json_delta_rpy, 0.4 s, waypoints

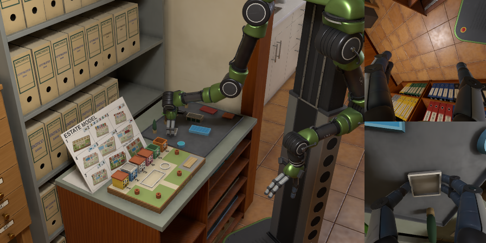R 304 -582 805, 0 0 -100, 61 79 0, 55, tips 0 -36 145, 12 37 147, -12 37 147. L 236 215 923, 43 0 -90, -90 1 -43, 126, tips 0 75 145, 12 -74 147, -12 -74 147. Base. Camera 1261 1211 2095, -42 -74 -52, -87 49 0

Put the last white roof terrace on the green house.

{"right": {"position": {"x": 3.4, "y": 2.4, "z": 12.2}, "rotation": {"roll": 0.0, "pitch": 0.0, "yaw": 1.0}, "grip": 0.32, "thumb": {"thumb_x": 0.0, "thumb_y": 12.2, "thumb_z": -2.0}, "index": {"index_x": 0.0, "index_y": -10.0, "index_z": -1.0}, "middle": {"middle_x": 0.0, "middle_y": -10.9, "middle_z": -2.0}}, "left": {"position": {"x": -0.1, "y": 0.1, "z": 0.0}}, "base": {"forward": 0.1, "left": 0.0, "turn_left": 0.0}}
